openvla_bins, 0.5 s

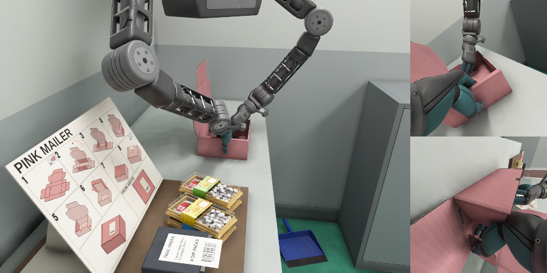R 77 -30 1392, -77 35 53, -26 59 -76, 21, tips 15 29 125, 21 65 125, 4 64 126, -12 65 121. L 74 51 1189, 1 86 51, -18 50 -85, 3, tips 18 -41 121, 26 -58 125, 5 -59 123, -12 -60 121. Base. Camera 1358, 1 -92 -40

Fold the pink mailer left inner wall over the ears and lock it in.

132 124 133 81 136 88 54 128 128 128 128 128 128 128 128 128 128 128 128 128 128 128 128 128 128 1 128 128 128 128 128 128 128 128 128 128 128 128 128 128 128
